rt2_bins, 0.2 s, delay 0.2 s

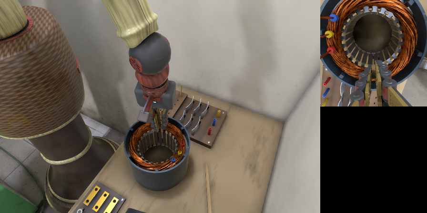R 427 -340 160, 6 10 -99, -85 53 0, 6. Camera 335 -710 684, 16 63 -76, 95 -29 -4

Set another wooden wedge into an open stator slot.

0 128 128 128 128 128 128 214
